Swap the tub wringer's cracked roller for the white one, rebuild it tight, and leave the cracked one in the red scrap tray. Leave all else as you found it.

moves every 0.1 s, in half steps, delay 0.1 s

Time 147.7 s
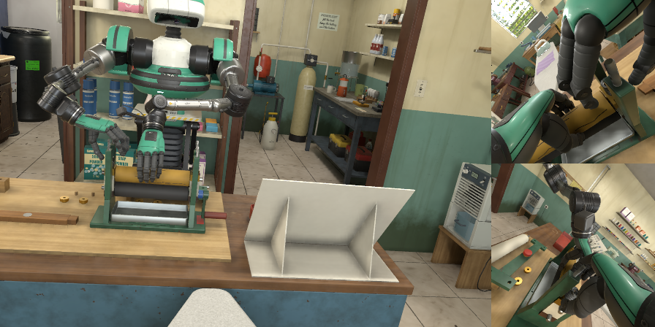C518 R411603549534594504593466511052t515513624i521580625m504580625r487581622l472582609e347567618 L437617547498600500488500599042t515482624i521425625m504425625r487425621l472427609e500567628

L506478501497498524500
L506470501496500527500
L507468500495500525500
L506470501496498519500
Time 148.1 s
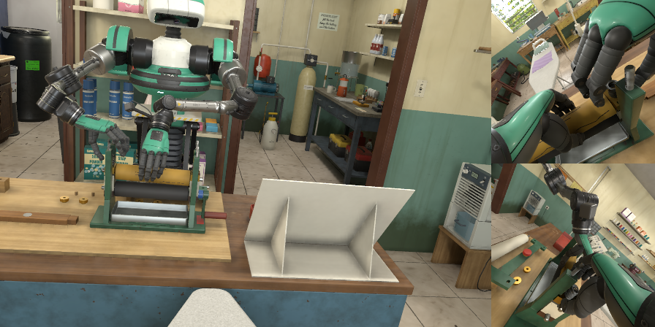C518 R412603548534594504593466512052t515513624i521580625m504580625r487581622l472582609e348566618 L437614547483599498488500599042t515482625i521425625m504425625r487425621l473427609e506569631

L506472501498498516500
R502502503 L504480499498500508500
R504504502 L504488499498500501500
R507504503 L504494499499498496500
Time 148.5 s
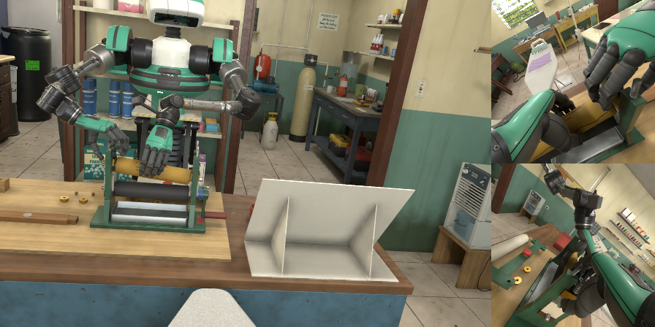C518 R412603548534594504593466511052t515513624i521580625m504580625r487581622l472582609e348567618 L437612547476597498488500599042t515482625i521425625m504425625r488425621l473426609e508569632

R509502503 L504496499500498493500
R512502504 L504496499
R518500505
R521500505
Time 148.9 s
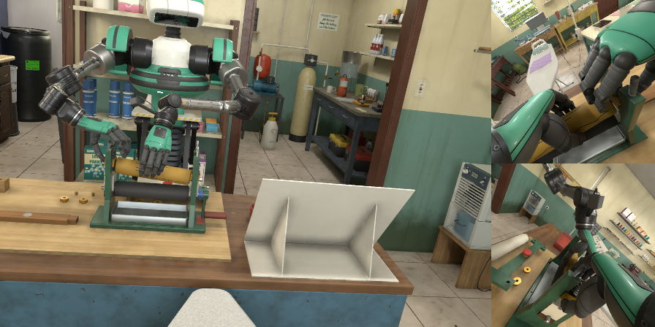C518 R413604548534594504593466511052t515513624i521580625m504580625r487581622l472582609e349567618 L437613547480598498488500599042t516482625i521425625m504425625r488425621l473426609e507569631

R519498504 Ll498502500
R515498504t500504500 L504492499499498498500
R511498502t501506501 L504492499499498496500
Rt501508501 L504494499501498487500
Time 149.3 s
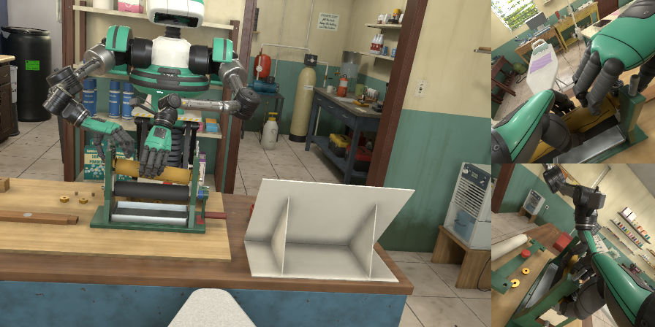C518 R416604549534594504593466511058t515507624i521580625m504580625r487581622l472582609e349567618 L437613547482598498488500599042t515482625i521425625m504425625r488425621l472427609e506569631

Rt501510500 L504498499500500483500
Rt500511500 L504502499500500483500
Rt500512500 L504506499501498487500
Rt501513500 L504512499502498489500t501466489l501501500
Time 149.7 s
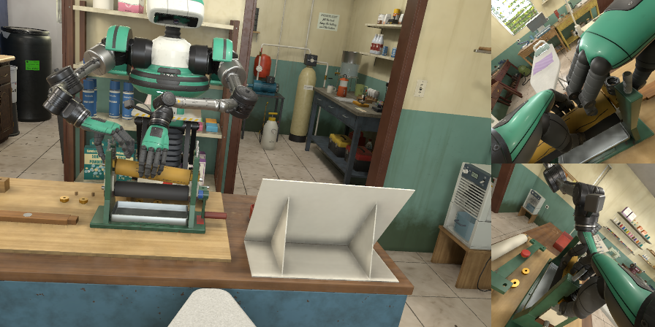C518 R415604549533594504593466511057t515508625i521580625m504580625r487581622l472582609e350567618 L437613547491600499489500599041t516482625i521426625m504425625r488425621l471427609e503567629

Rt501514499 L502522499502498489500t500474493i499513497m500507498r500503500
Rt501515499 L499522498500498490500t500491499i500505500m500502500r500501500l500501500e480496492
Rt500505500i500497500m500497500r500497500l500498500 L496512501500498490500t500501500i501500500m500499500r500499500l499500500
R512498499498498508500t500506500m500499500r500493500l500494500 Lt501501500i500498500l499498500
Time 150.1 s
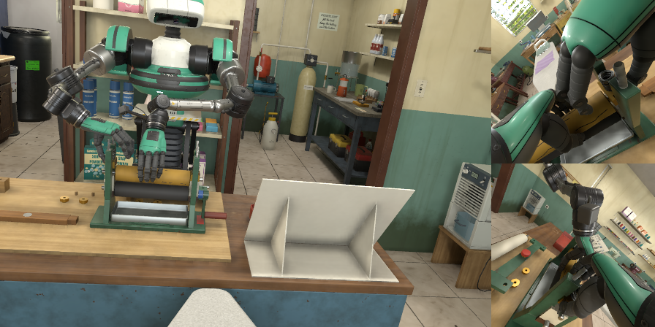C518 R415604549533594504594467511056t515508625i521579625m504580625r487580622l472582609e350567618 L437617546499600500487500599044t515484625i521425625m504425625r487425621l471427609e499567628

R514500493498500518500t501515499i500494499m500497499 L500506500t501501500i500498500m500498500r500498500l500497500
R513502487497500524500t501526497i500490499m500495499 Lt501501500i500498500m500497500r500497500l500497500
R509502484497500524500t501530496i500489498m500495499 Lt500506500i500495500m500494500r500494500l500493500
R509502484497498524500t499532494i500491498m500495499 Lt500509500i500490500m500490500r500490500l501489500
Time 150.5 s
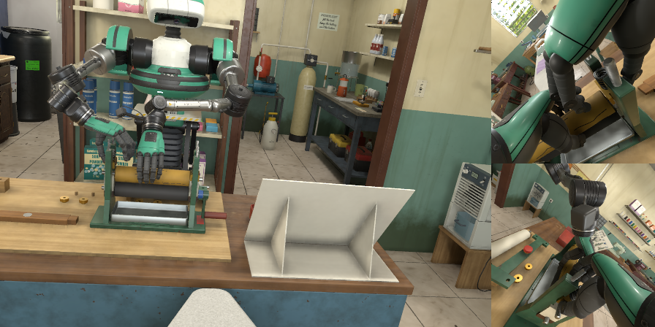C518 R415606547519598503597481511043t520513625i521568624m504575624r487574622l472577609e353564616 L437618546500600500487500599050t516486625i521422625m504421625r487420622l471422609e498567628

R513500484495498525500t498526495i500496499 Lt499507500i500493500m500494500r500494500l502491500
R513498484494500523500t497525494i500498500 Lt499503500r500497500l502496500
R515498487496500522500t496520495i500500501 Ll501498500
R511498495497498514500t496521495i500499500 Lt500499500
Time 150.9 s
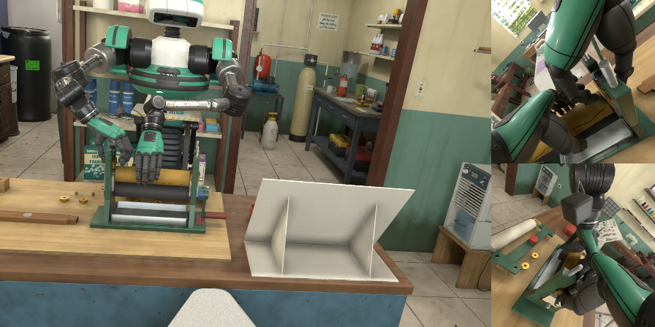C518 R414607544505600501599495512032t522521624i521564623m504572624r487574622l472577609e357560613 L436618547500600500487500599063t515493625i521415625m504414625r487414622l473413609e498567628

R508496502t496518496i500500499m500501500
R505494504t496520495i500499499m501500500
R504494502t497521494i500499500m500499500
R504494502t498529490i500489498m500489499r500499500l500498500
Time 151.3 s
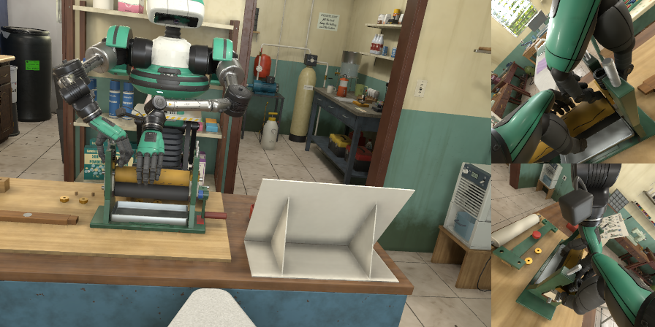C518 R413607544500600500599500512028t520525623i521564623m504572624r487574622l472577609e356560613 L437618546500600500487500599063t515492625i521415625m504414625r487414622l473412609e498567628

R504494499t499529490i500488497m500489499r500493500l500493500
Ri500486496m500491499r500489500l500489500
R504494499t499529490i499484495m500493499r500489500l500489500
Rt500530489
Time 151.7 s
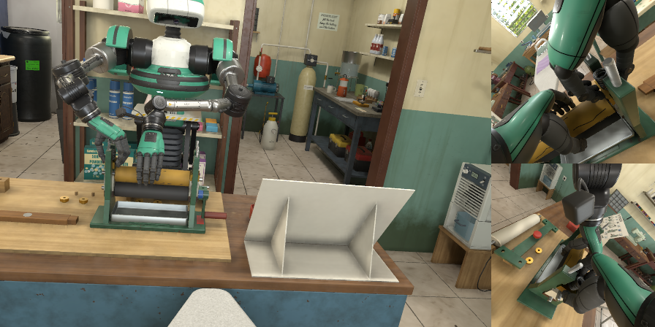C518 R413607544500600500599500512022t519526624i521563624m504564624r487566622l472568609e356560613 L437618546500600500487500599063t515492625i521415625m504414625r487414622l473412609e498567628

R500496500
hold
R502496499i500483494
hold
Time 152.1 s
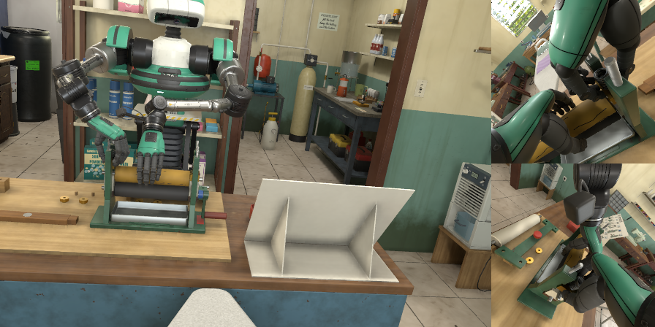C518 R412607544500600500599500513021t519528624i521564625m504564625r487561622l472563609e356560613 L437618546500600500487500599063t515492625i521415625m504414625r487414622l473412609e498567628

hold
R502480499 L503478501t500499500i500501500r500501500l500501500
R502460499 L506456501t500492500i500505500m500502500
R502434499e493466493 L508430502t500498500i500502500m500501500
R502420499 L509418503500502500500t500491499i500505500m500504500r500504500l500504500
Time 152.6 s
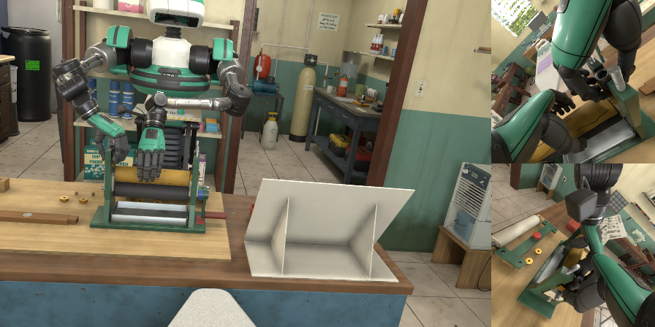C518 R412601544500600500599500513021t519528624i521564625m504565625r487561622l472563609e355557613 L438611547500600500487500599056t515488625i521418625m504416625r487415622l473413609e500564627

R500404500 L517404503t500499500i500502500m500504500r500504500
R497402499500504500500 L523406506500506500500t500490499i500506500
R482426502500516500500t500528489m500492496 L523426506497518499500t500502500i500499500e539468505
R466458506500528500500 L519454507494530502500i500499500
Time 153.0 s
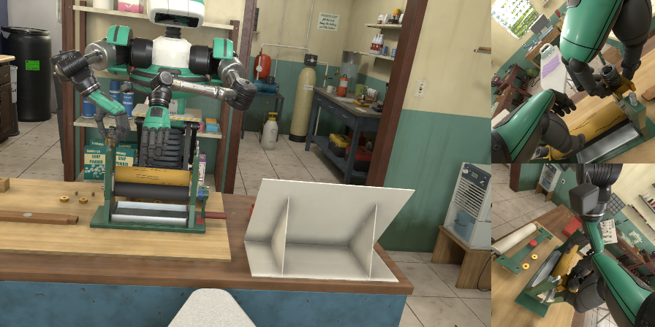C518 R411583544500600500600500509021t519528624i521564625m504565625r487561622l472563609e353550612 L442593547500600499493501600046t515482624i521422625m504419625r487419622l473417609e505558627

R453484510500536500500 L514472507492538503500
R449492510500538500500 L514476507492540503500
R447498511500540500500 L517476508492540503500
R449498510502540499500 L522478507492540503500
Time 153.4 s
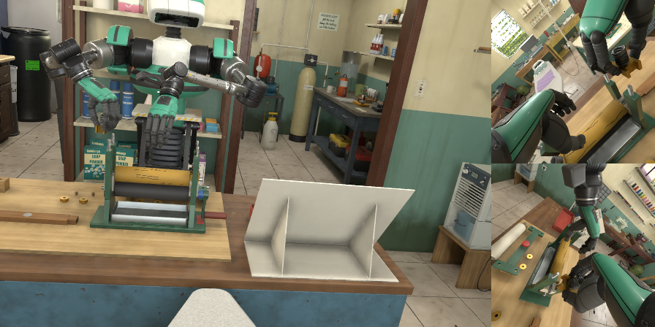C518 R403581546500600500599500487021t519528624i521564625m503565624r487561622l472563609e339552618 L444588548498600494516506599051t515486624i521420625m504419625r487419622l473417609e514557630

R451498509502540499500 L523478509492540503500
R451498509500540500500 L524478508492538503500
R453502510500540500500e446494539 L524480508492538503500
R456508510499540498500 L524482508492538503500
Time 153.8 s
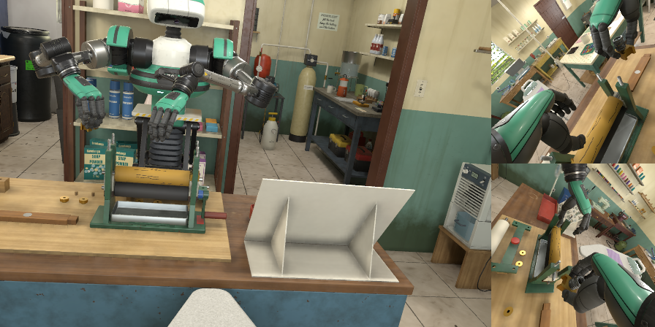C518 R392582548500600500590500456021t519528624i521564625m503565624r487561622l472563609e328552625 L449584550494599490545512589051t515486624i521420625m504419625r487419622l473417609e522557635

R458518509499536498500 L524484508492540503500
R461536510500528500500t501527490i499481493m501492497 L527486508493540504500
R472562509500516500500 L532488508494540506500
R484586508 L534490508494540506500
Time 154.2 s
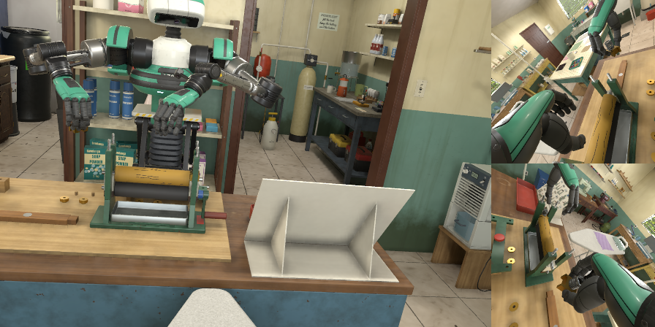C518 R384589550500600500579500439021t519528624i520564625m504565624r487561622l472563609e320554632 L454581551488598487567518572051t515486624i521420625m504419625r487419622l473417609e526558638

R492600506 L539490508496538508500
R496604505 L540494509496538508500
R497602507 L543496507496538508500
R497602507e503526508 L544500509496540508500
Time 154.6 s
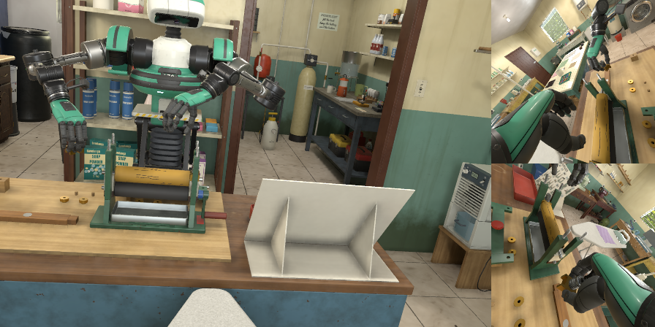C518 R383609551500600500579500439021t519528624i520564625m504565624r487561622l472563609e320560635 L462579553479597488582524552051t515486624i521420625m504419625r487419622l473417609e529560641

R497600507e504524507 L542500508497540509500
R497600507 L542502508497540509500
R497598507 L538506506496540508500
R499594506 L532514505496538508500
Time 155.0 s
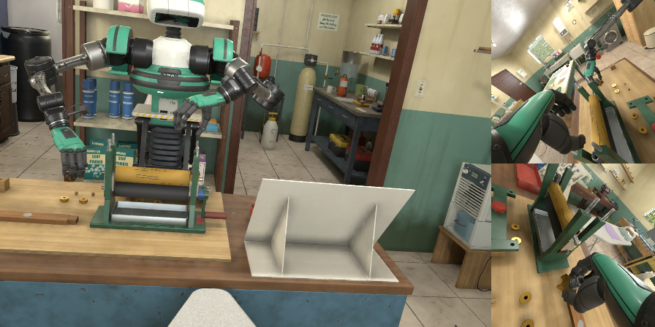C518 R383627552500600500579500439021t519528624i520564625m504565624r487561622l472563609e322566636 L469579554471595492590530530051t515486624i521420625m504419625r487419622l473417609e526561639

R498584504 L528532505497530507500
R499572503 L525550505498520504500
R500558500 L518566505e495518503
R501548502 L507570503e497520507
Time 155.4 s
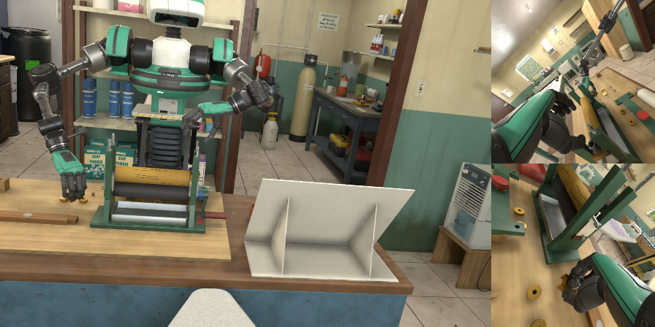C518 R382645552501600500579500439021t519528624i520564625m504565624r487561622l472563609e325572636 L474588555466594495593535512051t515486624i521420625m504419625r487419622l473417609e523563638

R498536501 L501566502e496518505
R499528503t501520493i500485495m500494498 L497554499500500500500
R500516500t500507498i500495498m500498499 L497542499
R501510502t500499500i500501500m500501500r500501500l500501500 L498532501
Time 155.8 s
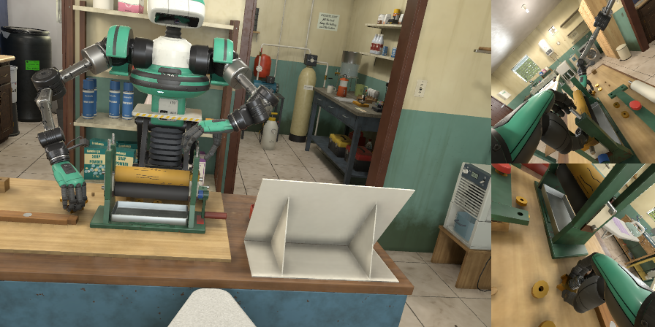C518 R382651552501600500579499439022t520527624i521564625m504564624r487561622l472563609e327574636 L474599555466594496593535512051t515486624i521420625m504419625r487419622l473417609e522567639

R501510502501500502500i500502500m500502500r500502500l500502500 L500518500
Rt500499500i500502501m500503501r500503500l500503500
Rt500499500i500502500m500503500r500503500l500503500
Rt499495500i500507500m500506500r500507500l500507500
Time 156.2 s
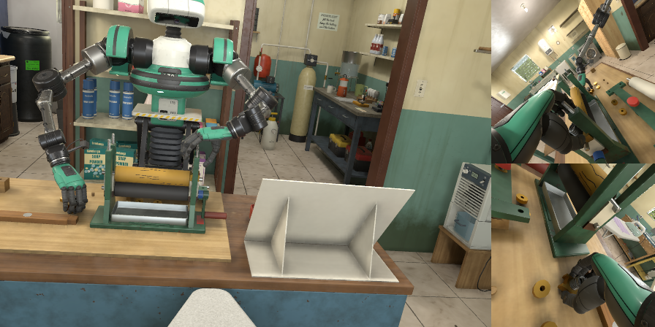C518 R383652552500600500579500439027t520524624i521566625m504568625r487564622l472566609e328575635 L474602555466594496593534512051t515486624i521420625m504419625r487419622l473417609e522568639

Rt497492500i500512500m500507500r500511500l500512500
Rt495492501i500512501r500510500
R498490501t495493501i500510501m500504501r500507500l501507500
R498470501t496495500i500507500
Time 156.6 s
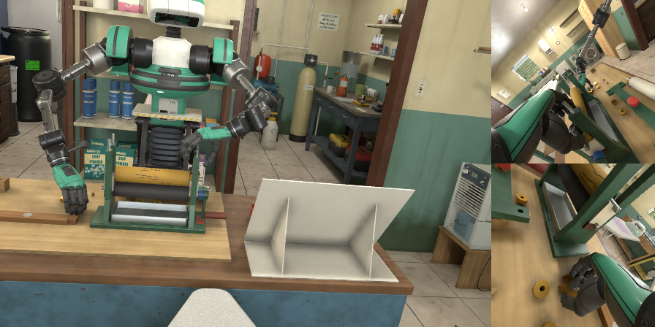C518 R382652552500600500579500439045t515516625i521579625m504575625r487576622l472578609e328575636 L474602556466594496593534512051t515486624i521420625m504419625r487419622l473417609e522568639

R499446498t499500500i500501500
R500424500t501502500i500496500
R500408500500502500500t501496500i500502500m500507500r500507500l500506500e472460502
R503396501500506500500t501491500i500507500m500511500r500510500l500509500e471454503
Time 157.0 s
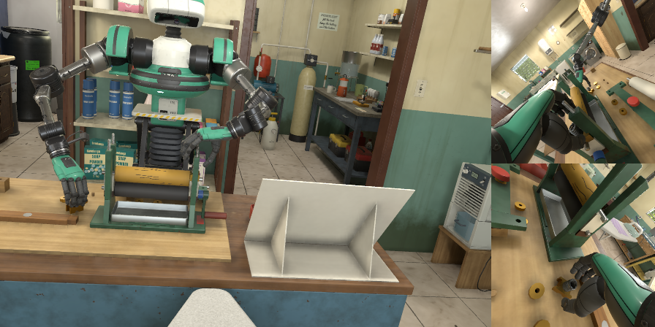C518 R382641552500600500579500439047t515516625i521579625m504576625r487577622l473579610e323569636 L474602555466594496593534512051t515486624i521420625m504419625r487419622l473417609e522568639

R506390501500514500500t500492500
R508386504502522499500l500504499
R509386506502530499500
R512386507502534499500l500501500
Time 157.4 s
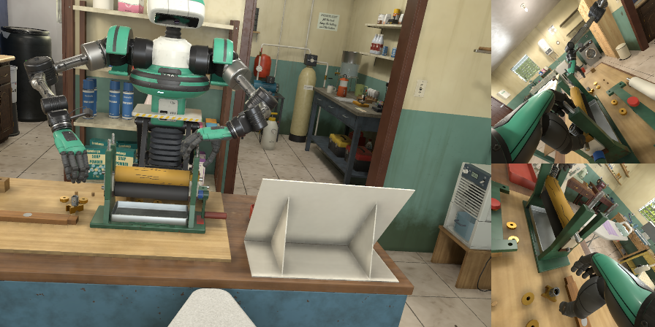C518 R384616553500600500570500428064t515507625i521586625m504587625r487587622l473589609e318561638 L474602555466594496593534512051t515486624i521420625m504419625r487419622l473417609e522568639

R511388505500534500500
R511386505500534500500
R518390505500536500500
R528394503500536500500e515468473
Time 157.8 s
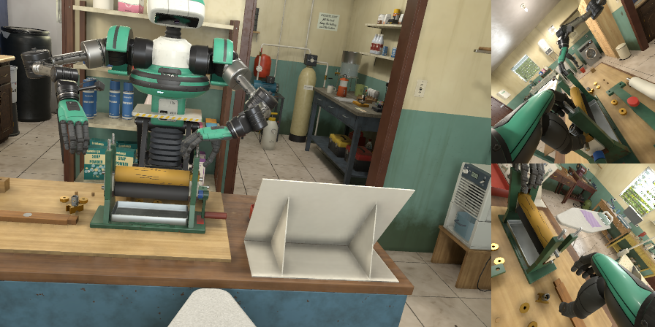C518 R386594554500600500550500413065t515507625i521586625m504587625r487587622l472589609e317555637 L474602555466594496593534512051t515486624i521420625m504419625r487419622l473417609e522568639

R550414500500534500500
R576436495500528500500
R601466492502520499500
R610484488500516500500
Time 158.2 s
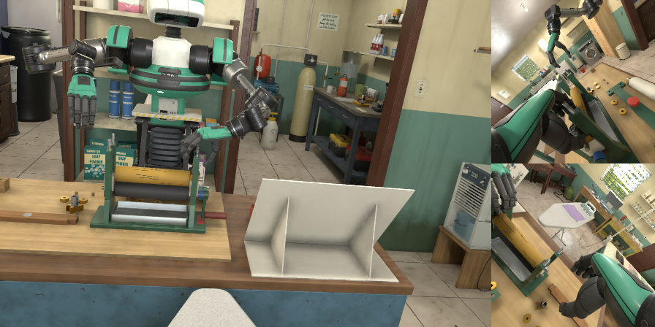C518 R399580553500600500532500405065t515507625i521586625m504587625r487587622l472589609e326552627 L474602556466594496593534512051t515486624i521420625m504419625r487419622l473417609e522568639

R615494488500516500500
R613496489500516500500
R613498489500516500500e595490451
R610500488497514499500
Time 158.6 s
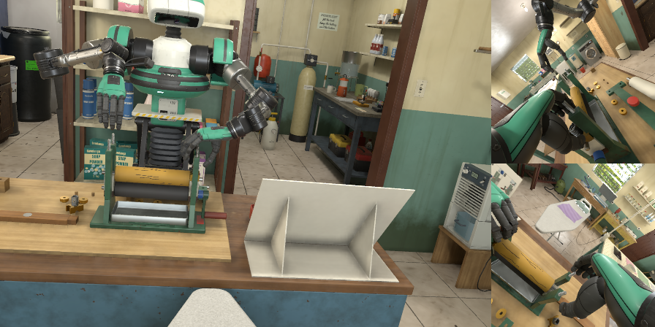C518 R419580551500600501523501403065t515507625i521586625m504587625r487587622l472589609e344552615 L474602555466594496593534512051t515486624i521420625m504419625r487419622l473417609e522568639

R604508490497514499500
R596522493499512498500
R579538495500508500500
R560550496
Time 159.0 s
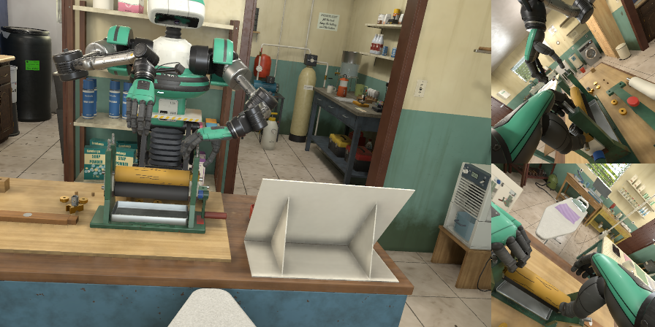C518 R439582549500600501513501401065t515507625i521586625m504587625r487587622l472589609e362552610 L474602555466594496593534512051t515486624i521420625m504419625r487419622l473417609e522568639

R542552498
R532548500
R522540500
R517532500
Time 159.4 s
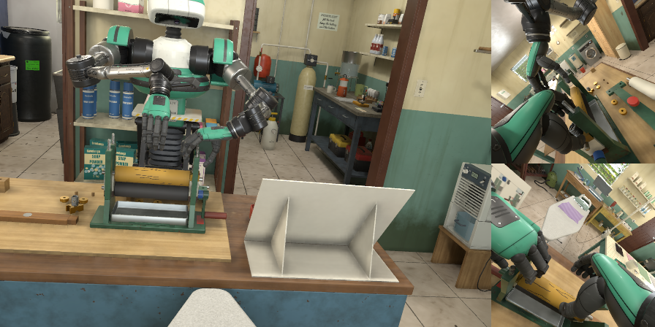C518 R448592549500600501513501401065t515507625i521586625m504587625r487587622l472589609e369556610 L474602555466594496593534512051t515486624i521420625m504419625r487419622l473417609e522568639

R512522499
hold
hold
hold
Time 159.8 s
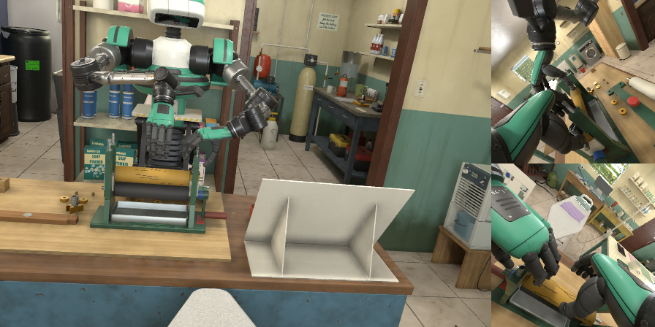C518 R450596549500600500513500401065t515507625i521586625m504587625r487587622l472589609e370557611 L474602555466594496593534512051t515486624i521420625m504419625r487419622l473417609e522568639

hold
hold
R498520501t500502500i500499500m500499500r500498500l500498500
R498544501500502500500t501512500i500494500m500497500e493510504
R496564501t500503500i500498500m500499500e496518505
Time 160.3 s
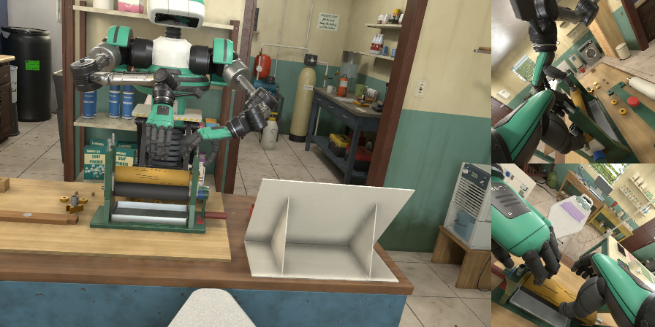C518 R450602549500600500512500401056t515513625i521583625m504585625r487585622l473587609e370558611 L474602555466594496593534512051t515486624i521420625m504419625r487419622l473417609e522568639

R496566501t501512499i500493500m500495500
R496566501t500495500i500502500m500499500
R498558501t499500500i500498500m500498500r500498500l500497500
R498544501t500499500r500494500l500494500
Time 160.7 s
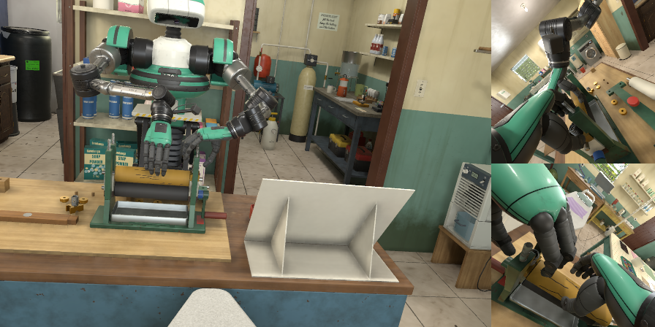C518 R449613549500600501512501401054t515513625i521582625m504583625r487585622l473586609e370563612 L474602555466594496593534512051t515486624i521420625m504419625r487419622l473417609e522568639

R498532501t500511499i500494500m500497500r500494500l500494500
R498518501t500501500i500498500r500499500l500499500
Rt500505500i500498500r500496500l500496500
Rt501515497i500493499m500497499
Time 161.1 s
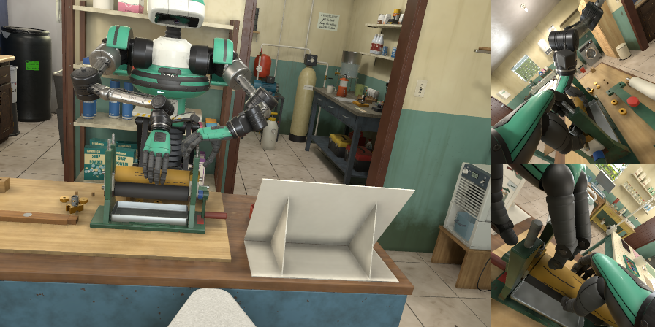C518 R449617549500600500512500401048t515516625i521578625m504580625r487580622l472581609e370565613 L474602556466594496593534512051t515486624i521420625m504419625r487419622l473417609e522568639

Rt501519497i500491499m500496499l500497500
Rt502526494i500488498m500494499
Rt503530491i500485497m500494499r501494499
R499494498499502496500t503534489i500482496m500492498 L497500499
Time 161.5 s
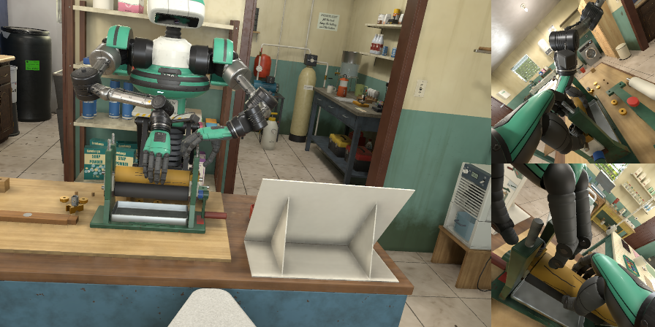C518 R449618549500600500512500401041t515520624i521576625m504577625r487577622l472578609e370565613 L474602556466594496593534512051t515486624i521420625m504419625r487419622l473417609e522568639

R498488497501502487500i500481496m500491498l500495500 L497502499
R495480496501500480500
R495474496502500477500i499481496
R493468497502500474500r500495499l500499500
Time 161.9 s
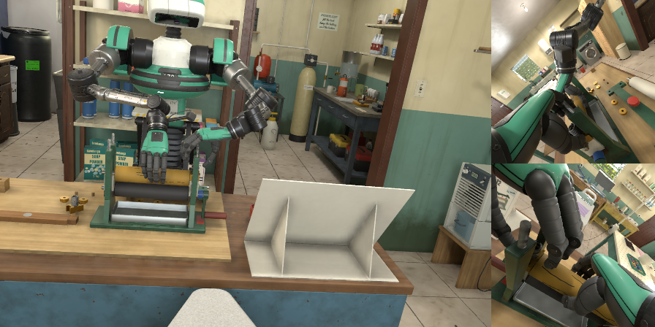C518 R449616549512599502512501401041t515519624i521575625m504576625r488576622l473575609e365567614 L474603555466594496593534512051t515486624i521420625m504419625r487419622l473417609e522568639

R493466497502500474500
R493470497502502477500
R494476499500502483500
R494478499500502493500 L498500501
